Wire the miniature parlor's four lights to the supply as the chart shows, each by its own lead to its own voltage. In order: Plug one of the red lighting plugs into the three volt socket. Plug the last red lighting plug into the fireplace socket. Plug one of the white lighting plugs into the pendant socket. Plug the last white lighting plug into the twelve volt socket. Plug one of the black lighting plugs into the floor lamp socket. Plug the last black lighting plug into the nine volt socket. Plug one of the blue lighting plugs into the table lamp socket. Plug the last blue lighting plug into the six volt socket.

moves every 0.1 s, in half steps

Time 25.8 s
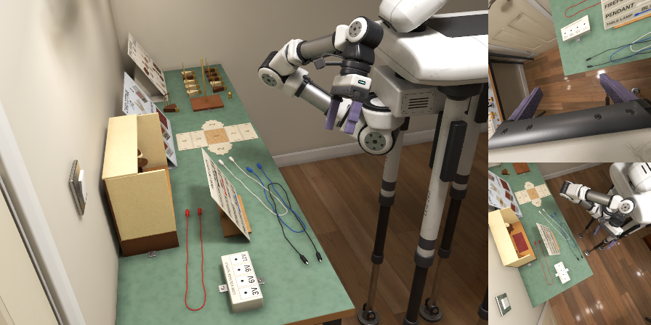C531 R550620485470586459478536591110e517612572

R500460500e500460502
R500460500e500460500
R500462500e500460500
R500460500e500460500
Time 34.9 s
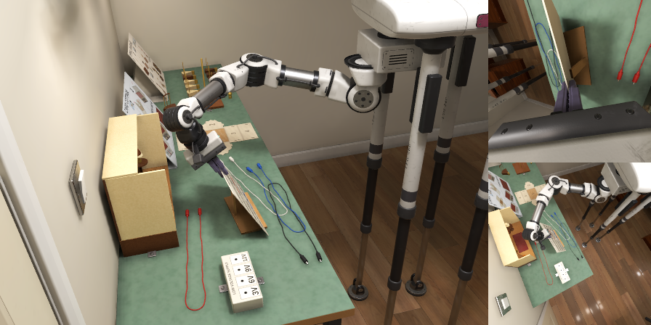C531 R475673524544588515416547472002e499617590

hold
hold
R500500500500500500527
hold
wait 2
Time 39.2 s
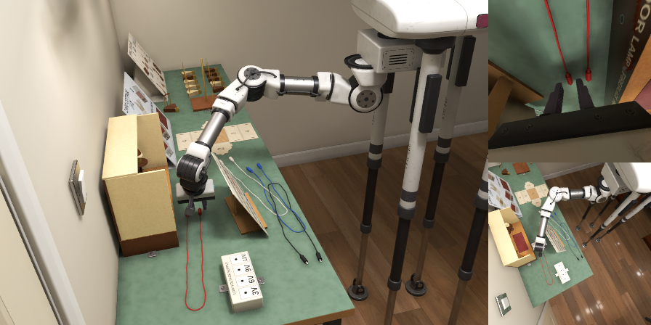C531 R451707528495590543401500487026e497624576

R500510500504502502500
R500510502506502501500
R500510502506500501500
R500510502506500501500
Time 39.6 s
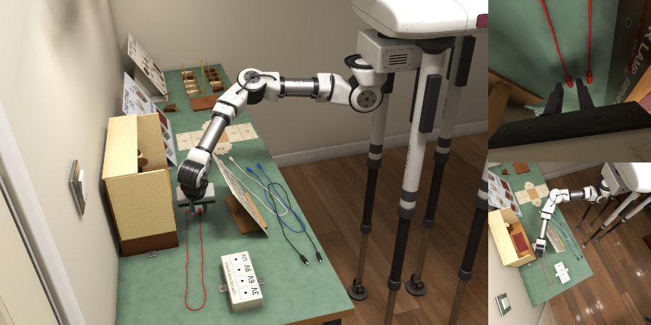C531 R451709528494588547401500487026e497625574

R500508502
R500508502
R498506504
R500506504
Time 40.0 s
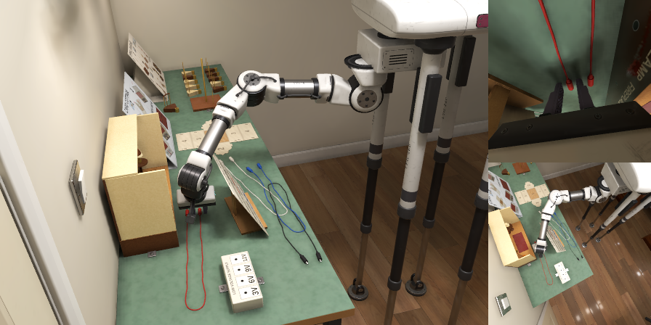C531 R451711529494587548401500488026e497626573

R500506504
R500506504
R500506504
R500506504
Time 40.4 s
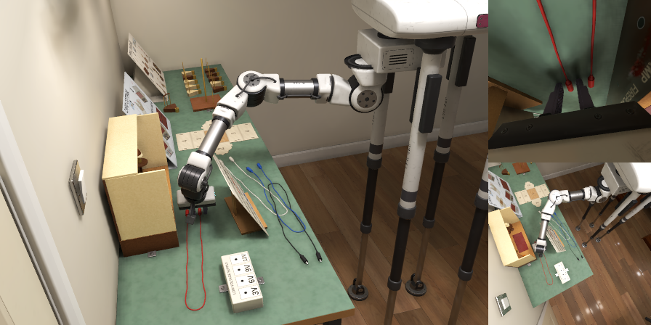C531 R451712530494587548401500488026e497627574

R500500500
hold
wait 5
R500502500500500500474
hold
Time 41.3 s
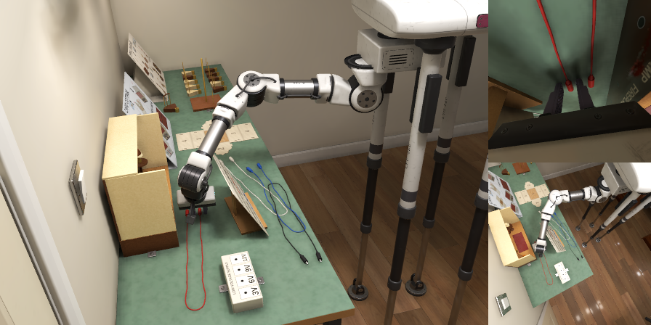C531 R451712530494587548401500488026e497627574

hold
hold
hold
hold
hold
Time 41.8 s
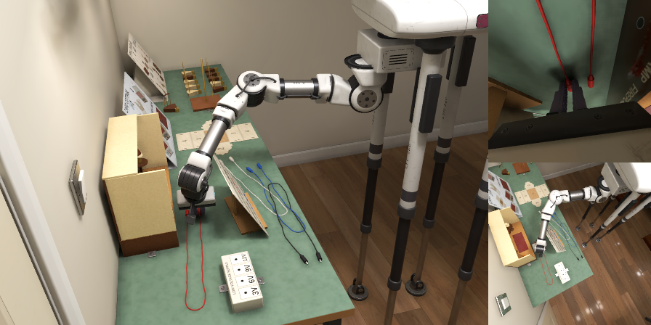C531 R451712530494587548401500488011e497627574

hold
R505486490496504500500
R508466477490508501500
R507446462482512502500
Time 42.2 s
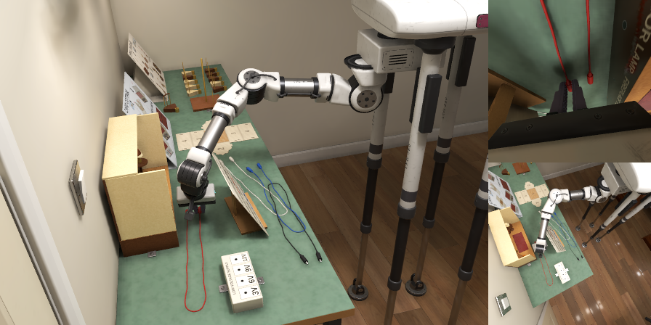C531 R452707526495590544400499492011e497625574

R510436449476516502500
R512436435472520502500
R512438425468522501500
R515448419466526503500
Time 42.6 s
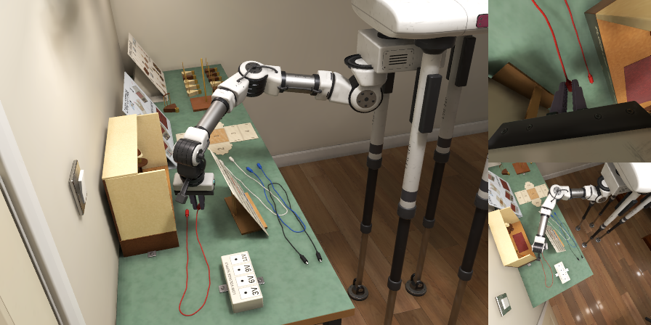C531 R454693511499597523400497508011e498619576

R517456417465528505500
R521466414465530507500
R526472410463530509500
R528478406463530511500
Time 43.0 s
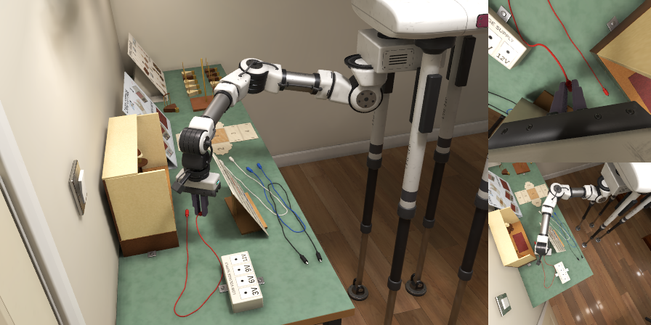C531 R460686492495600497405496531011e498617576

R528482404465530513500
R533486400465530515500
R535490401464532517500
R536496407466532519500
